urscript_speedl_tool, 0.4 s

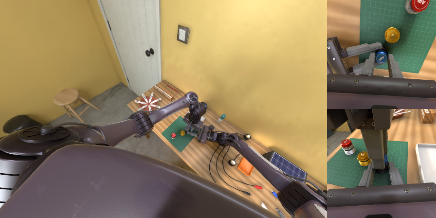R 185 718 308, -81 38 44, 48 0 88, 31. L 177 689 314, 0 100 0, -75 0 66, 27. Base. Camera 735, 0 82 57, 100 0 0

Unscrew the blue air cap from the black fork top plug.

speedl(in_tool([0.000, 0.000, 0.000, 0.00, 0.00, 0.00]), a=5) # right
rq_move(255) # right
speedl(in_tool([-0.001, -0.001, 0.000, 0.01, 0.00, -2.05]), a=5) # left
rq_move(255) # left
set_base([0.000, 0.000, 0.000])
